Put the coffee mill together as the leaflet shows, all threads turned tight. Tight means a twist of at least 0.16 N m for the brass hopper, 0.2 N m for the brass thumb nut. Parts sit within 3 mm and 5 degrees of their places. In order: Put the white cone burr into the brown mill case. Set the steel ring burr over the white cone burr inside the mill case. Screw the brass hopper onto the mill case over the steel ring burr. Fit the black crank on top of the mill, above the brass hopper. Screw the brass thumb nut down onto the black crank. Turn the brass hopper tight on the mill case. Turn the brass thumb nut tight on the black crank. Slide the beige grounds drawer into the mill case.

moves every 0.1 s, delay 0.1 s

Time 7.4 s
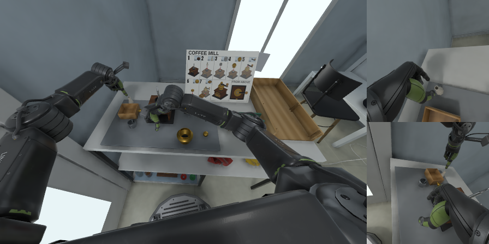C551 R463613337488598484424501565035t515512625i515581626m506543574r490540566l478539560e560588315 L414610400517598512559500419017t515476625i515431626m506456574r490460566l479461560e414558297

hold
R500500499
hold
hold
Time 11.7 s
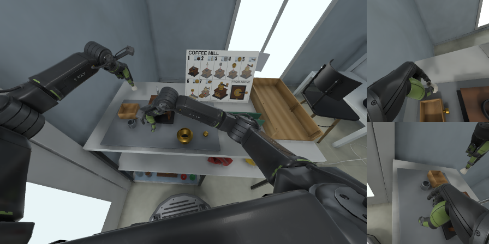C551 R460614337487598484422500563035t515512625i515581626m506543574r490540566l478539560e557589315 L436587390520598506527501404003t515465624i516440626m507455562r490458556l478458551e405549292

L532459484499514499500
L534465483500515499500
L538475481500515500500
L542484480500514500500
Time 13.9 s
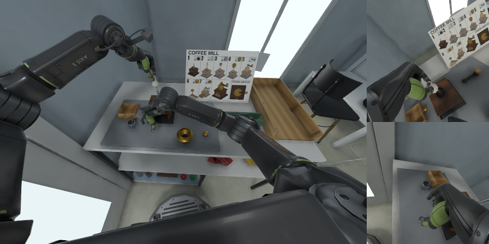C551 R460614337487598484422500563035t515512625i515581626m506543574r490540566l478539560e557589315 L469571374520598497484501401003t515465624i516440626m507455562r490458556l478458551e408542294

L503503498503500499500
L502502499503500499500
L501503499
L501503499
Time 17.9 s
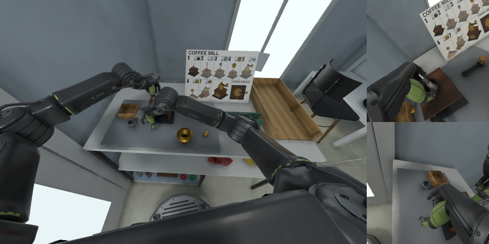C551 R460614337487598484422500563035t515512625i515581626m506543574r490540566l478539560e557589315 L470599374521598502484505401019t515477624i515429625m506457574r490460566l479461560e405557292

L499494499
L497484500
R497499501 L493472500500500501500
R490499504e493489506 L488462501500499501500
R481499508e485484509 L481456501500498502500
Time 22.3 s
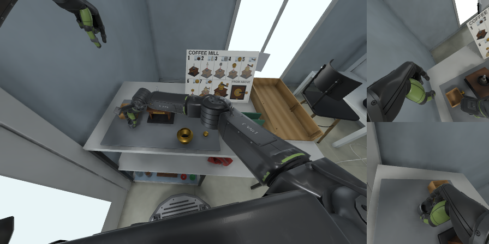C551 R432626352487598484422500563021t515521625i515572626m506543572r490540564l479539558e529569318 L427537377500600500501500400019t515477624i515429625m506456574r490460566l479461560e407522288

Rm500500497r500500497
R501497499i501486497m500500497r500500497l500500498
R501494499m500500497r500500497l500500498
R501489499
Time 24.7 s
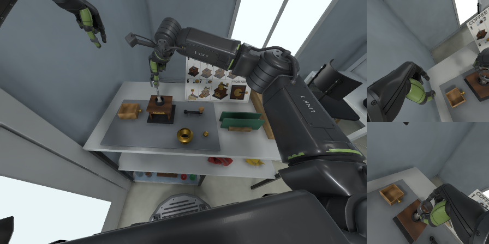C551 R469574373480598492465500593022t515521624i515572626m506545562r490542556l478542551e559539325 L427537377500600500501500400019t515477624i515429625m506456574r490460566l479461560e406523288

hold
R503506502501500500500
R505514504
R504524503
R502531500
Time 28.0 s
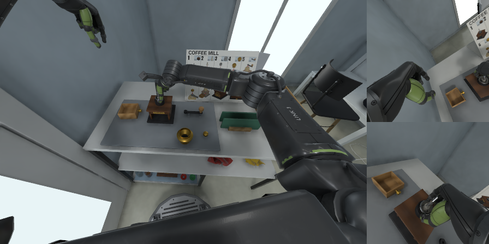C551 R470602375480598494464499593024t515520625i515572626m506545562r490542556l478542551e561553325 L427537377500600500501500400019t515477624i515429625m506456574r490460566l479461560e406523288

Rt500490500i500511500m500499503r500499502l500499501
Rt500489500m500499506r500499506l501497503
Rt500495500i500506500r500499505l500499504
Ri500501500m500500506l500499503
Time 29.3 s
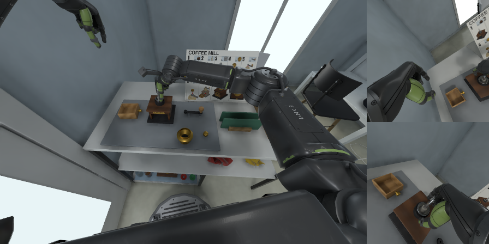C551 R471597375480598494464499593038t515511625i515583626m506544574r490541566l479539560e562550325 L427537377500600500501500400019t515477624i515429625m506456574r490460566l479461560e406523288

R529480492502491498500
R536489485502487497500e536501494
R537494476502484497500 L502498499
R535498467503482496500
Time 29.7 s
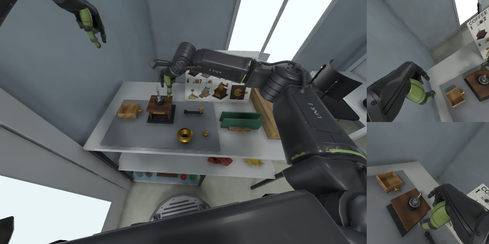C551 R484588370485599494450498587046t515505625i515589626m506544574r490541566l479539560e578547322 L427537377500600500501500400019t515477624i515429625m506456574r490460566l479461560e406523288

R529502461503482496500
R523508458503482496500
R519516457502482496500
R515522457502482496500
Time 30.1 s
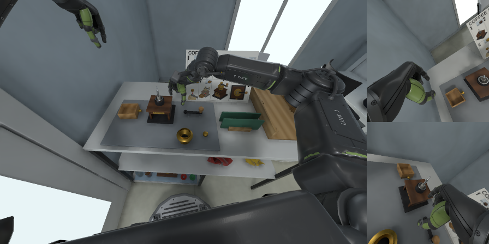C551 R495590357491600496431497573046t515505625i515589626m506544574r490541566l479539560e590548318 L427537377500600500501500400019t515477624i515429625m506456574r490460566l479461560e406523288

R512526459503483496500
R510526462503484497500
R509523465502486497500
R507518472501489497500
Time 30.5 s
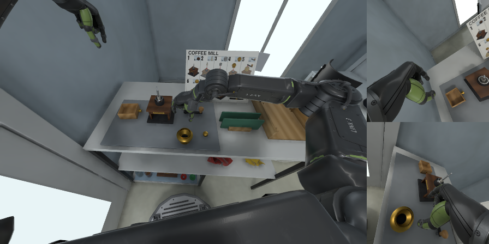C551 R502600339497600499415498553046t515505625i515589626m506544574r490541566l479539560e599553313 L427537377500600500501500400019t515477624i515429625m506456574r490460566l479461560e406523288

R504512481501492498500
R502507489500495499500
hold
hold
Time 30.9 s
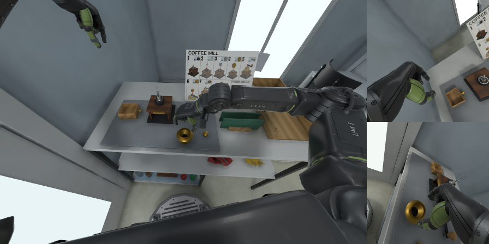C551 R504606331500600500409500541046t515505625i515589626m506544574r490541566l479539560e602555311 L427537377500600500501500400019t515477624i515429625m506456574r490460566l479461560e406523288

hold
hold
hold
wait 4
R499508499
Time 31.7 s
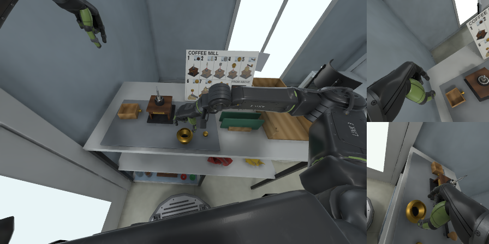C551 R504607331500600500409500541046t515505625i515589626m506544574r490541566l479539560e602555311 L427537377500600500501500400019t515477624i515429625m506456574r490460566l479461560e406523288

R499518499
R500521499e499508500
R500519499t500505500i500498500e499507500
R500517499501500500500e499506500
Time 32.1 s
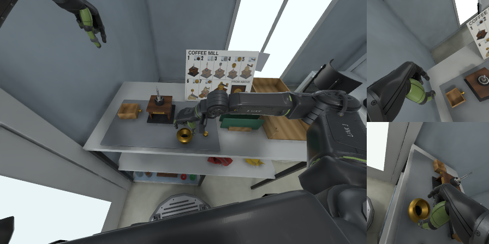C551 R504614331500600500409500541046t515505625i515589626m506544574r490541566l479539560e602558311 L427537377500600500501500400019t515477624i515429625m506456574r490460566l479461560e406522288

R500514499e498506500
R500508499t500504500i500498500e499504500
Re500502500
Rt500503500i500498500
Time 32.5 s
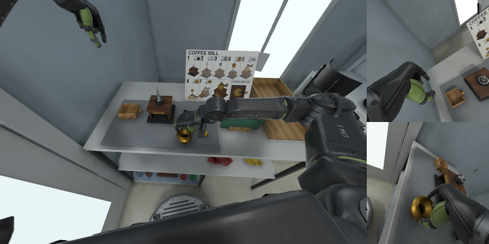C551 R504619331500600500409500541040t515511625i515586626m506544574r490541566l479539560e601560311 L427537377500600500501500400019t515477624i515429625m506456574r490460566l479461560e406522288

Rt500498500i500498500
Ri500497500
hold
Ri500497500
hold
Rt500502500i500499500
Rt501507500i501495500m500500499r500500499l500500499
Rt501513499i501489499m500500497r500500497l500500497
Rt501515498i501485498
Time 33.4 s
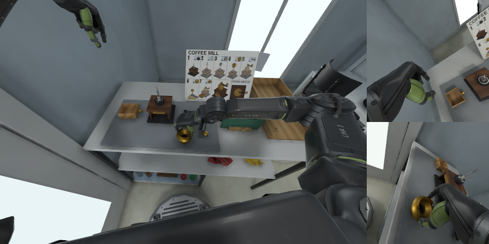C551 R504619331500600500409500541037t515511625i515583626m506544574r490541566l479539560e601560311 L427537377500600500501500400019t515477624i515429625m506456574r490460566l479461560e406522288

Rm500500497r500500497l501500497
Rt500516498i501483498m500500497r500500497l501501498
Rm500500497l501501498
Rm500500497r500500497l500500498
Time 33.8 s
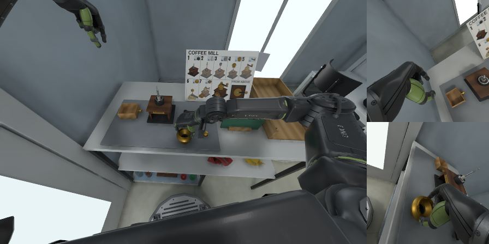C551 R504619331500600500409500541034t515513624i515581626m506544569r490541561l479540556e601560311 L427537377500600500501500400019t515477624i515429625m506456574r490460566l479461560e406522288

Rm500500497l500500498
Rt501517498m500500497r500501497l500500498
hold
Rm500500497r499501498l500501498
R500495499
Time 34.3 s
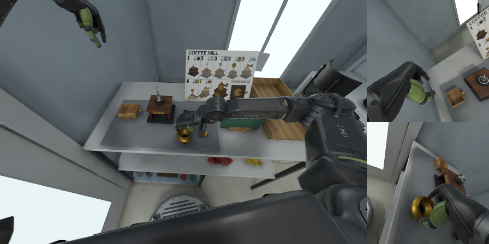C551 R504619331500600500409500541034t515513624i515581626m506544565r491541558l479540553e601560311 L427537377500600500501500400019t515477624i515429625m506456574r490460566l479461560e406522288

R500491499
R499483500m500501499r500501499l500501499
R497476502500501500500
R492468509500504500500
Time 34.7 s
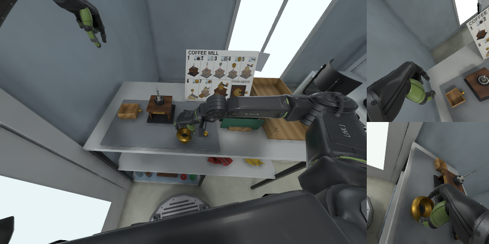C551 R504614331500600500409500541035t515513624i515581626m506545563r490542556l478542551e601557311 L427537377500600500501500400019t515477624i515429625m506456574r490460566l479461560e406522288

R486462516500507500500
R483457521500509500500
R481455523500509500500
R481455523500509500500
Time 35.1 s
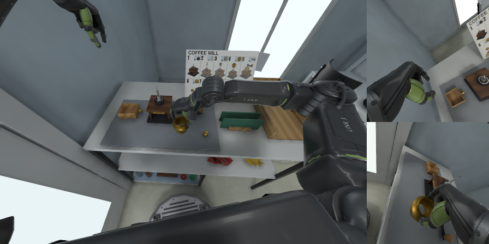C551 R498598339500600500414500551035t515513624i515581626m506545562r490542556l478542551e593550316 L427537377500600500501500400019t515477624i515429625m506456574r490460566l479461560e406522288

R481455523501510500500
R482454523501510501500
R482455523500510501500
R481458524500510500500
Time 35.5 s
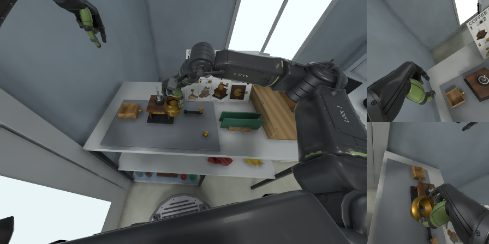C551 R490582348500600500421500561035t515513624i515581626m506545562r490542556l478542551e585543320 L427537377500600500501500400019t515477624i515429625m506456574r490460566l479461560e406522288

R479461525501510500500
R476470529501510500500
R474481532500510500500
R475491533500509500500
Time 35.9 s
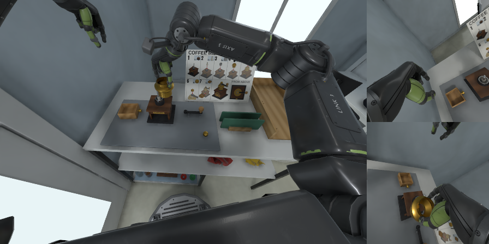C551 R479565361500600500432500574035t515513624i515581626m506545562r490542556l478542551e566533323 L427537377500600500501500400019t515477624i515429625m506456574r490460566l479461560e406522288

R477497530501507500500
R484502521502505500500
R491505513501504501500
R497504506
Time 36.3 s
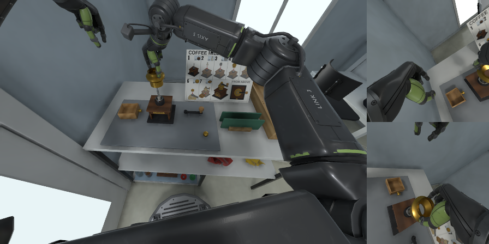C551 R471565372501600500439500580035t515513624i515581626m506545562r490542556l478542551e556532324 L427537377500600500501500400019t515477624i515429625m506456574r490460566l479461560e407522287

R500501501501501500500
hold
hold
hold
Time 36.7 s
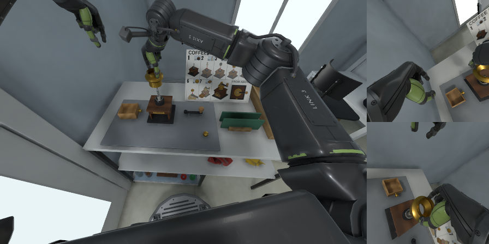C551 R470566374500600500441500581035t515513624i515581626m506545562r490542556l478542551e554533324 L427537377500600500501500400019t515477624i515429625m506456574r490460566l479461560e406522288

hold
hold
R502498499
hold
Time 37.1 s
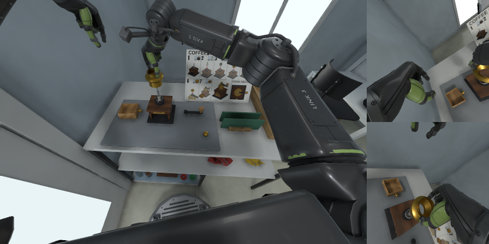C551 R470566374500600501441500581035t515513624i515581626m506545562r490542556l478542551e554533324 L427537377500600500501500400019t515477624i515429625m506456574r490460566l479461560e407522288

R502498498
hold
hold
R501505499
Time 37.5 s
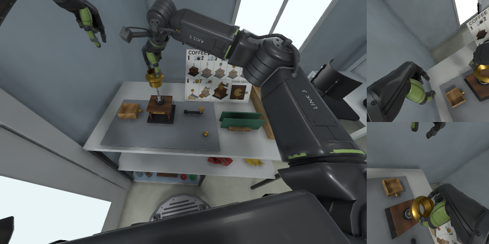C551 R470566374500600501441500581035t515513624i515581626m506545562r490542556l478542551e554533324 L427537377500600500501500400019t515477624i515429625m506456574r490460566l479461560e407522288

R502514499
R502523499
R501528499
R501530499
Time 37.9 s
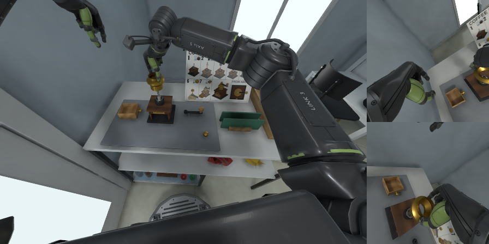C551 R470574374500600501441500581035t515513624i515581626m506545562r490542556l478542551e556537325 L427537377500600500501500400019t515477624i515429625m506456574r490460566l479461560e407522288

R501527499
R501519499500500500500
R501512499
R501505498
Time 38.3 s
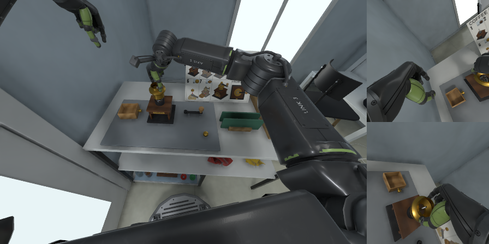C551 R470584374500600500441500581035t515513624i515581626m506545562r490542556l478542551e556542325 L427537377500600500501500400019t515477624i515429625m506456574r490460566l479461560e407522288

hold
hold
hold
hold
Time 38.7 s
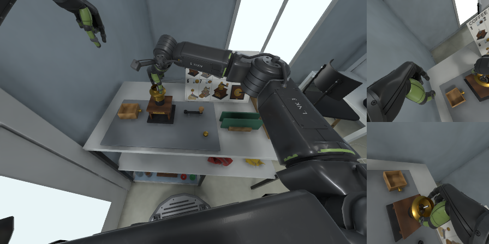C551 R470586373500600500441500581035t515513624i515581626m506545562r490542556l478542551e557542325 L427537377500600500501500400019t515477624i515429625m506456574r490460566l479461560e407522288

R500499500
R500500500
R500502500499500499500
R501503500
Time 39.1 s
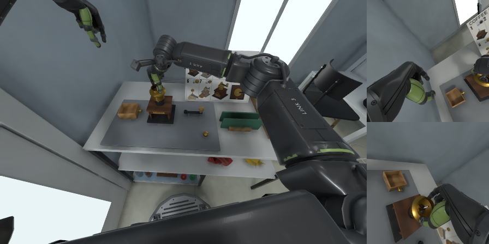C551 R470587374500600500441500581035t515513624i515581626m506545562r490542556l478542551e556543325 L427537377500600500501500400019t515477624i515429625m506456574r490460566l479461560e407522288

R501504499500500500500
R502504499
R502503499
R501503499
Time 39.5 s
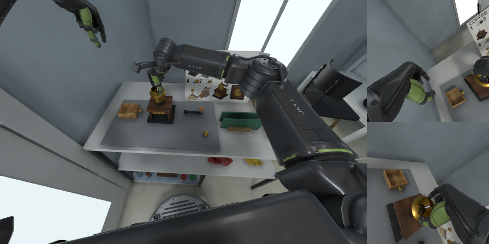C551 R470589374501600500441501581035t515513624i515581626m506545562r490542556l478542551e556544325 L427537377500600500501500400019t515477624i515429625m506456574r490460566l479461560e407522288

R501503499
R501503499
R501502498
R501502498
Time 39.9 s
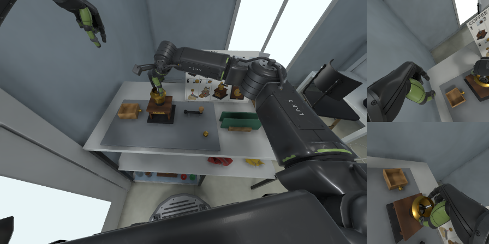C551 R470591374501600500441501581035t515514624i515581626m506545562r490542556l478542551e556545325 L427537377500600500501500400019t515477624i515429625m506456574r490460566l479461560e407522288

R501498499
hold
hold
hold
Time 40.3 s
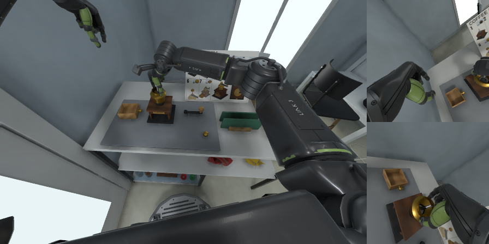C551 R470591374501600500441501581035t515514624i515581626m506545562r490542556l478542551e556545325 L427537377500600500501500400019t515477624i515429625m506456574r490460566l479461560e407522288

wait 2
R500500501500500501500t501510499i501490499
R499502503t500502500i500498500
R498503504t500499500i500503500
R496505504t500498500i500506500
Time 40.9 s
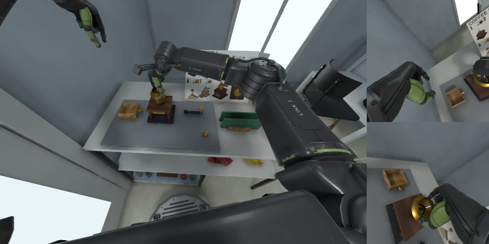C551 R469591375500600500441500581038t515510624i515580625m506545562r490542556l478542551e555545326 L427536377500600500501500400019t515477624i515429625m506456574r490460566l479461560e406522288

R488505501t500495500i500509500m500499502r500499502l500499501
R479504497t500495500i500507500m500499506r500497503
R474504500t502499501r500499506l501498505
R474503507t503502501m500500506r500499504l501499503
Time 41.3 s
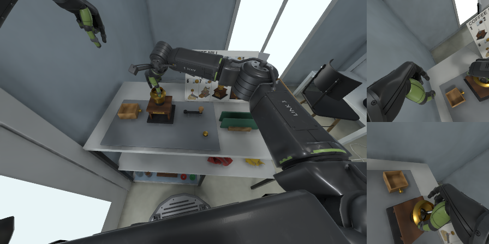C551 R463592375500600499441501581053t513499624i515589626m506544566r490540558l478541552e546545325 L427537377500600500501500400019t515477624i515429625m506456574r490460566l479461560e406522288

R479503516t503506501m500500506r500500503l501498504
R485503522t501509501r500500502l500499504
R496503526t498512501m500500503r500500502
R505503527t494512501r500500502l500500503
